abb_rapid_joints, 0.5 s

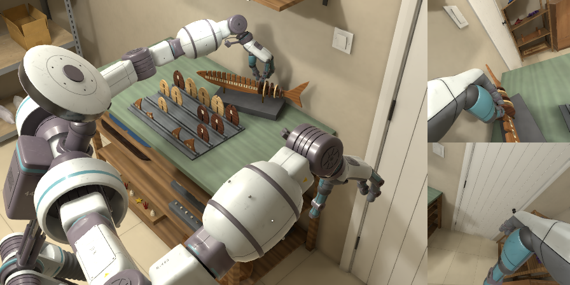R joints 33 109 20 98 105 -74 15, 616 -560 516, 0 0 -100, 100 0 0, 119, tips 21 -14 152, 30 130 154, 6 130 155. L joints 106 42 -60 47 99 -71 -49, 955 428 174, 3 -5 -100, -68 73 -6, 1, tips 21 -46 153, 29 -66 155, 5 -68 154. Torso joints 420. Base. Camera 57 -1144 1360, 29 70 -65, 91 -41 -3
T_ROB_R: MoveAbsJ [33.1,109.4,20.0,98.5,104.6,-74.2,15.1], vmax, fine, tool0;
T_ROB_R: g_MoveTo 119.0;
T_ROB_R: Set_thumb [21.3,-13.6,151.9];
T_ROB_R: Set_index [30.0,129.6,153.6];
T_ROB_R: Set_middle [5.7,130.2,154.5];
T_ROB_L: MoveAbsJ [106.1,42.1,-60.5,46.6,99.1,-71.3,-49.3], vmax, fine, tool0;
T_ROB_L: g_MoveTo 0.9;
T_ROB_L: Set_thumb [21.2,-45.5,153.1];
T_ROB_L: Set_index [29.5,-65.9,154.9];
T_ROB_L: Set_middle [5.3,-67.8,153.9];
Set_torso [420.5];
Set_base [0.0,0.0,0.0];

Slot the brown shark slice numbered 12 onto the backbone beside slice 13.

T_ROB_L: MoveAbsJ [105.6,42.1,-60.3,46.6,99.1,-71.0,-49.6], vmax, fine, tool0;
T_ROB_L: g_MoveTo 0.4;
T_ROB_L: Set_thumb [23.3,-61.1,148.1];
T_ROB_L: Set_index [29.2,-55.0,150.9];
T_ROB_L: Set_middle [6.1,-64.1,152.3];
Set_base [-0.1,-0.1,0.0];
